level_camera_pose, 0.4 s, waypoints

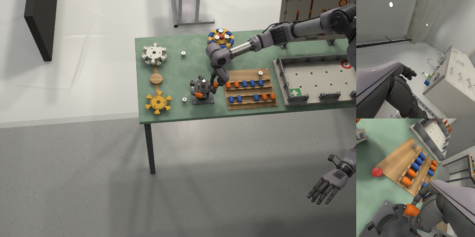R 221 1661 1204, -37 90 -23, 93 36 -9, 12, tips 15 28 124, 22 64 125, 5 45 63, -12 43 56, -28 40 51. L 572 1460 512, -44 65 -62, 64 71 29, 96, tips 15 12 123, 26 -105 124, 5 -106 125, -16 -106 122, -40 -102 103. Base. Camera 2556, 1 86 51, 100 -1 0
R555915551463590477593536491012t500500500i500500500m500500500r500500500l500500500 L643865378456565438564571529096t500500500i500500500m500500500r500500500l500500500 B500500500

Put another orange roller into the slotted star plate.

R555915551462590478593537491000t502511497i499488496m500499501l500499501 L643865378456565439564571530096
